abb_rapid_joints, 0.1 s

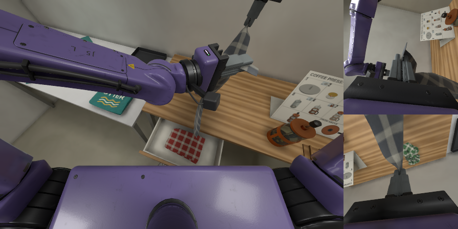R joints 149 28 44 71 93 108 -160, 579 -265 1329, 24 -10 -97, 50 87 4, 3. L joints 158 18 58 130 -39 38 76, 350 -169 1338, 31 -95 0, 0 0 -100, 6. Torso joints 824. Base. Head 0 62. Camera 115 0 1522, 47 0 -88, 0 -100 0
T_ROB_R: MoveAbsJ [148.9,28.5,43.8,71.2,93.1,107.7,-159.5], vmax, fine, tool0;
T_ROB_R: g_MoveTo 2.7;
T_ROB_L: MoveAbsJ [157.6,17.8,57.9,129.7,-39.0,37.8,76.4], vmax, fine, tool0;
T_ROB_L: g_MoveTo 6.3;
Set_torso [823.8];
Set_base [0.0,0.0,0.0];
Set_head [0.1,62.0];

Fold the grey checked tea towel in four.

T_ROB_R: g_MoveTo 4.5;
T_ROB_L: MoveAbsJ [157.6,17.8,57.9,129.7,-38.9,37.8,76.4], vmax, fine, tool0;
T_ROB_L: g_MoveTo 0.0;
